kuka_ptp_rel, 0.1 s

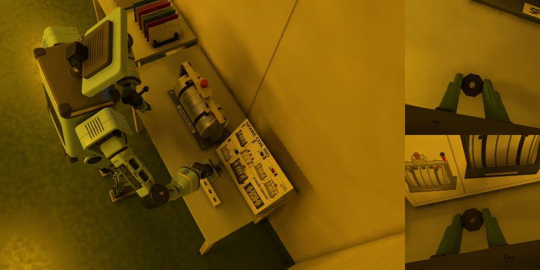R joints 33 69 -52 89 44 -27 -145, 484 -496 43, 64 1 -76, 2 -100 1, 31. L joints 72 14 -113 116 -152 91 119, 309 33 44, 47 4 -88, 8 -100 0, 31. Torso joints 509. Base. Camera -57 -943 1826, 28 34 -90, 87 -48 9

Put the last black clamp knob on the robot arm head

R: PTP_REL {A1 0.79, A2 1.85, A3 0.50, A4 2.53, A5 1.15, A6 -1.60, A7 0.25}
R: GRIP(0.2)
L: PTP_REL {A1 1.42, A2 0.42, A3 1.48, A4 1.96, A5 1.76, A6 1.50, A7 -0.36}
L: GRIP(0.2)
